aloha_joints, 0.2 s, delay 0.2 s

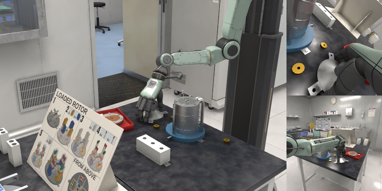R joints 31 3 88 24 -62 -42, 544 -176 19, 0 0 -100, 100 9 0, 115, tips 19 -14 147, 27 126 149, 5 125 150, -16 126 145. Torso joints 772. Base. Camera 1739 798 749, -70 -61 -38, -66 76 0
[0.542, 0.055, 1.529, 0.416, -1.078, -0.734, 1.00, 0.019, -0.014, 0.147, 0.027, 0.126, 0.149, 0.005, 0.125, 0.150, -0.016, 0.126, 0.145, 0.772, 0.000, 0.000, 0.000]

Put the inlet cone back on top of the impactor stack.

[0.542, 0.053, 1.530, 0.416, -1.076, -0.735, 0.92, 0.019, -0.005, 0.148, 0.027, 0.118, 0.150, 0.005, 0.120, 0.150, -0.016, 0.121, 0.145, 0.772, 0.000, 0.000, 0.000]
